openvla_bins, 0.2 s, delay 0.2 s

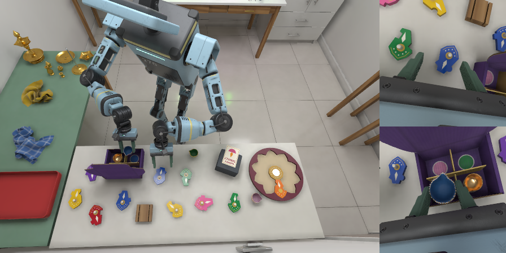R -327 125 1034, -1 88 47, -100 1 -4, 49. L -139 199 1008, 0 89 45, -100 4 -7, 74. Base. Camera 1096, 3 -48 -88

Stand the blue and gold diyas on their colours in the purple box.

128 128 128 128 128 128 93 170 140 126 128 124 120 172 128 128 128
